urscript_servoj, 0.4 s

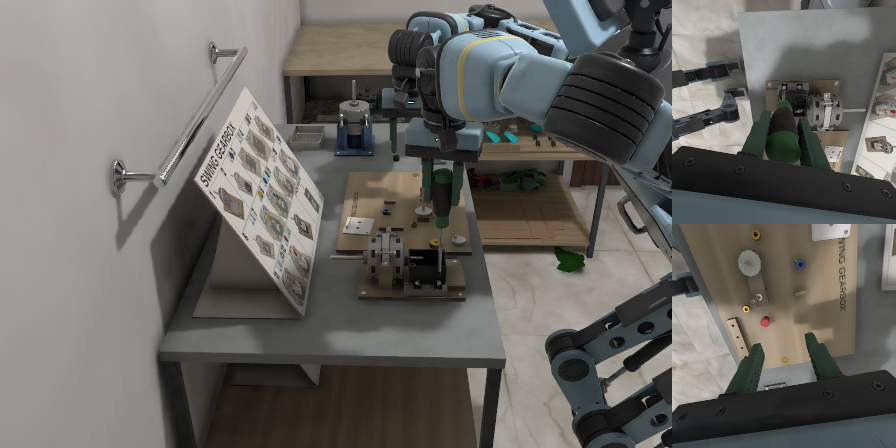R joints 135 56 -91 113 -81 95 -29, 482 -269 126, 0 0 -100, 100 -6 0, 52. L joints 163 26 -111 106 123 -80 142, 458 93 201, -1 1 -100, 95 -30 -1, 33. Torso joints 288. Base. Camera 596 1053 721, 3 -86 -51, -100 -2 -3
servoj([2.3587, 0.9713, -1.5822, 1.9662, -1.4192, 1.6626, -0.5108]) # right
rq_move(135) # right
servoj([2.8452, 0.4464, -1.9410, 1.8427, 2.1527, -1.3971, 2.4870]) # left
rq_move(179) # left
set_torso([0.288])
set_base([0.000, 0.000, 0.0000])

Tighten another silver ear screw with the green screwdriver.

servoj([2.7874, 0.4672, -1.8940, 1.8626, 2.0937, -1.4114, 2.5314]) # left
rq_move(255) # left
